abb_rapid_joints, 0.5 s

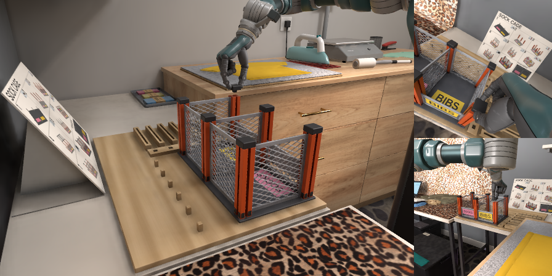R joints 55 88 -65 118 66 -47 50, 487 -322 204, 2 21 -98, 99 -12 0, 11, tips 15 29 124, 15 65 125, 7 44 63, -10 42 56, -22 41 51. Torso joints 669. Base. Camera 1011 380 401, -48 -79 -39, -85 53 -1
MoveAbsJ [55.4,87.6,-64.7,118.1,65.7,-47.4,49.6], vmax, fine, tool0;
g_MoveTo 10.9;
Set_thumb [15.4,28.9,123.7];
Set_index [14.9,65.3,124.6];
Set_middle [6.7,44.3,63.1];
Set_ring [-10.4,42.1,56.4];
Set_little [-21.7,41.2,51.3];
Set_torso [668.7];
Set_base [0.0,0.0,0.0];

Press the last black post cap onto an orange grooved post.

MoveAbsJ [55.2,86.7,-64.9,117.4,65.7,-47.8,48.2], vmax, fine, tool0;
g_MoveTo 0.0;
Set_thumb [18.4,59.3,110.7];
Set_index [20.6,35.7,112.0];
Set_middle [6.7,44.4,63.1];
Set_ring [-10.6,42.3,56.2];
Set_little [-21.3,41.2,51.1];
